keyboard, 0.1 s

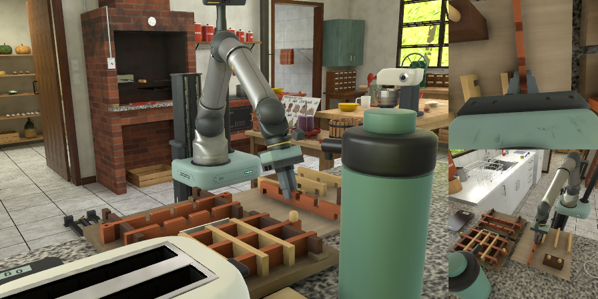R 166 353 1012, 21 94 -27, -80 0 -60, 13. Base. Camera 395, -1 22 98, 100 3 0

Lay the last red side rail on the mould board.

> a6 r23 s1 e1 x13
